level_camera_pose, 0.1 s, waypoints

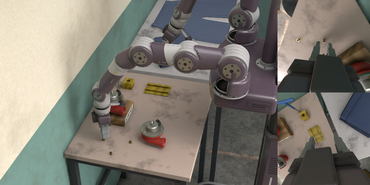R 100 1063 1819, -32 93 19, 52 1 85, 66. L -180 1230 1398, 0 100 0, -23 0 97, 27. Base. Camera 1269, -2 59 81, 100 3 0
R525766705468593519552501585066 L455807600500600500477500597027 B500500500

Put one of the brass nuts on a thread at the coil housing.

R525766705468593519551500586066 L455813600500600500474500597000
